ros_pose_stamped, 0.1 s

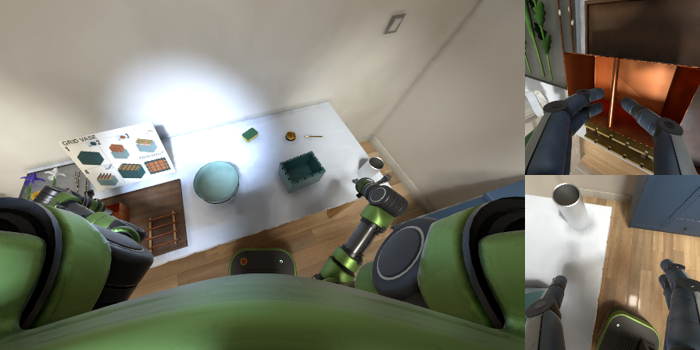R 381 -446 218, 19 -49 -85, -86 -49 9, 126, tips 0 -75 146, 12 74 147, -12 74 147. L 309 758 99, -13 38 -91, 29 -87 -40, 24, tips 0 21 145, 12 -20 147, -12 -20 147. Base. Camera 97 2 909, 48 0 -88, 0 -100 0
right_pose: {position: {x: 0.3812, y: -0.4457, z: 0.2178}, orientation: {x: 0.838, y: -0.472, z: 0.213, w: 0.173}}
right_gripper: {position: 0.1261}
right_thumb: {thumb_x: 0.0000, thumb_y: -0.0749, thumb_z: 0.1456}
right_index: {index_x: 0.0115, index_y: 0.0737, index_z: 0.1467}
right_middle: {middle_x: -0.0115, middle_y: 0.0737, middle_z: 0.1467}
left_pose: {position: {x: 0.3093, y: 0.7582, z: 0.0995}, orientation: {x: -0.966, y: -0.156, z: 0.035, w: 0.204}}
left_gripper: {position: 0.0238}
left_thumb: {thumb_x: 0.0000, thumb_y: 0.0209, thumb_z: 0.1455}
left_index: {index_x: 0.0115, index_y: -0.0200, index_z: 0.1465}
left_middle: {middle_x: -0.0115, middle_y: -0.0200, middle_z: 0.1465}
base: {forward: 0.0000, left: 0.0000, turn_left: 0.000}

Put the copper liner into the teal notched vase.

right_pose: {position: {x: 0.3813, y: -0.4457, z: 0.2180}, orientation: {x: 0.838, y: -0.472, z: 0.213, w: 0.173}}
right_index: {index_x: 0.0115, index_y: 0.0736, index_z: 0.1468}
right_middle: {middle_x: -0.0115, middle_y: 0.0736, middle_z: 0.1468}
left_pose: {position: {x: 0.3068, y: 0.7669, z: 0.0794}, orientation: {x: -0.965, y: -0.156, z: 0.034, w: 0.208}}
left_gripper: {position: 0.0184}
left_thumb: {thumb_x: 0.0000, thumb_y: 0.0180, thumb_z: 0.1450}
left_index: {index_x: 0.0115, index_y: -0.0176, index_z: 0.1462}
left_middle: {middle_x: -0.0115, middle_y: -0.0176, middle_z: 0.1462}
base: {forward: 0.0001, left: 0.0000, turn_left: 0.000}
